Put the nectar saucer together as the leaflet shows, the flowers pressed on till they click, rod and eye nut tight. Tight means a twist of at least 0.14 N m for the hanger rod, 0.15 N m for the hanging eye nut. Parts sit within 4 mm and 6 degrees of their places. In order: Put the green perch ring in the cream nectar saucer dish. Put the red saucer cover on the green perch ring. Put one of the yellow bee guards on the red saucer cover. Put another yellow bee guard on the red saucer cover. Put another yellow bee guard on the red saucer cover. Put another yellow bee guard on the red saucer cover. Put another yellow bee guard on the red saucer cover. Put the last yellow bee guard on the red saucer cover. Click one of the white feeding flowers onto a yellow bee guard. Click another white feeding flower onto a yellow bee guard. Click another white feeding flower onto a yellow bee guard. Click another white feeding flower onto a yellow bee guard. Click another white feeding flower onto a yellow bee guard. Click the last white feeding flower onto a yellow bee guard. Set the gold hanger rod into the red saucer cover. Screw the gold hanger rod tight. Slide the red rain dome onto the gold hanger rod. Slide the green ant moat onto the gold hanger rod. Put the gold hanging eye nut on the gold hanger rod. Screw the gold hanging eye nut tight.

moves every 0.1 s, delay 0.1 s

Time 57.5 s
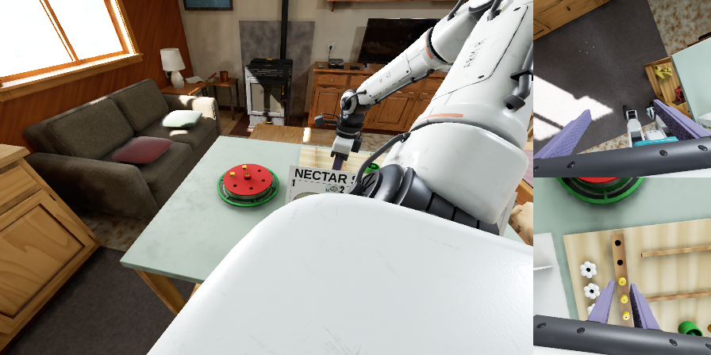C540 R556617381499600500546500589032e574499328 L390535237500600500547500588128e422483170 E438540

hold
R500505500
R500511500
R500516500
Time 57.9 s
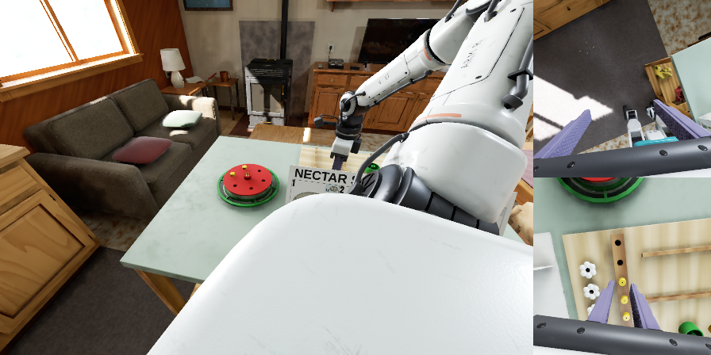C540 R556619381500600500546500589032e574500329 L390535237500600500547500588128e422483170 E438540

R500519500500501499500
R500517501
R499513500500500500500
R500506500
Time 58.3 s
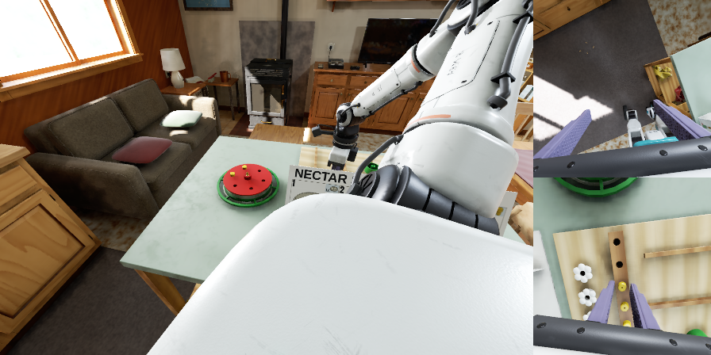C540 R556626381500600500547500588032e573504333 L390535237500600500547500588128e422483170 E438540

hold
R500500500
R500500500500500500468
hold
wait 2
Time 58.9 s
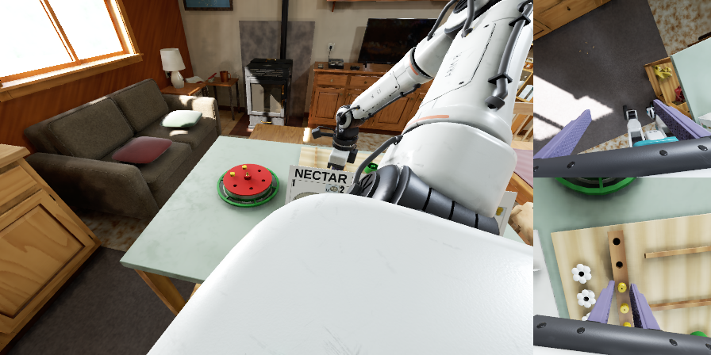C540 R556626381500600500546500589032e573504333 L390535236500600500547500588128e422483170 E438540

hold
hold
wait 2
R500493500
R500483500
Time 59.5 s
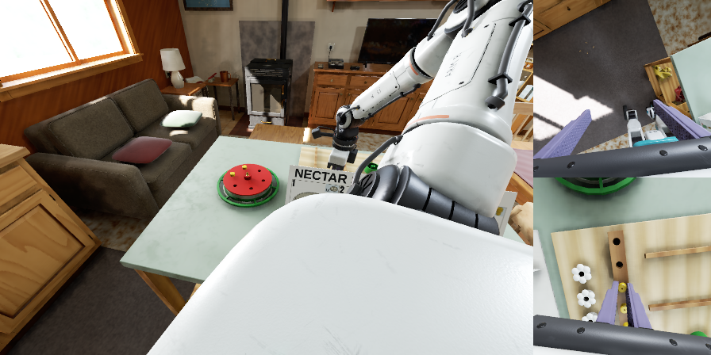C540 R556626381500600500546500589016e573503332 L390535237500600500547500588128e422483170 E438540

R499471500
R496463501
R483468506
R469479511
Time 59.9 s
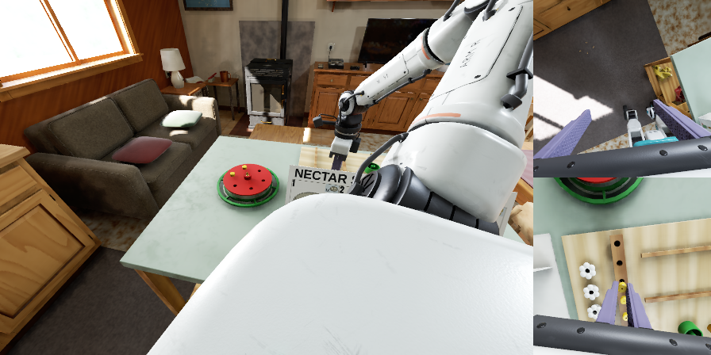C540 R554613382500600501547499589016e572497327 L390535237500600500547500588128e422483170 E438540

R458491515
R452498517
R450501518
R450501518
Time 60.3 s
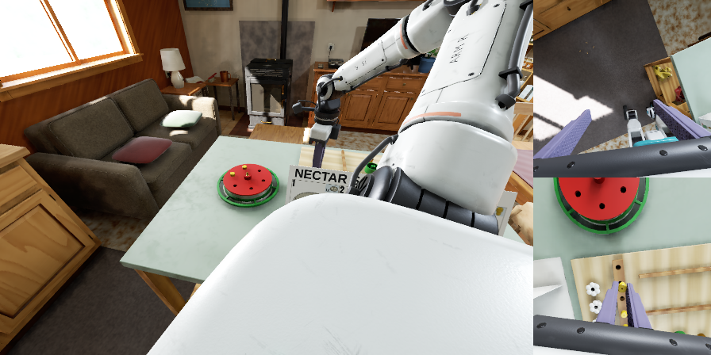C540 R535609389501600500546500589016e564501336 L390535237500600500547500588128e422483170 E438540

R450500518
R450500518e475517522
R450500519e471516520
R449500519
